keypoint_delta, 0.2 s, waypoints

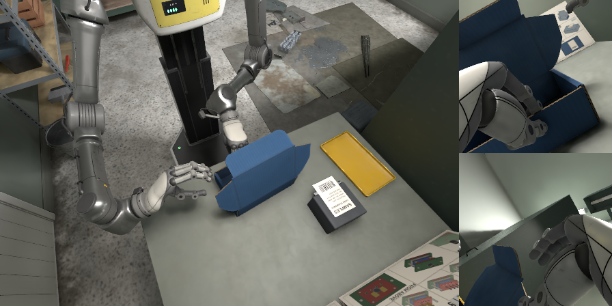R -88 557 243, 92 36 13, 28 -86 42, 53, tips 13 16 134, 25 85 135, 7 85 135, -11 86 131. L -6 707 379, 4 87 -49, -38 47 80, 0, tips 17 -44 133, 24 -58 135, 6 -56 134, -11 -55 131. Base. Camera 766, -3 86 51, 100 3 0

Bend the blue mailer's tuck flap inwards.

R513492516478514444486566484t501503500i500496500m500496500r500496500 L500500503498502502502498494t500472487i497519491m500508496r500508496 B500500500
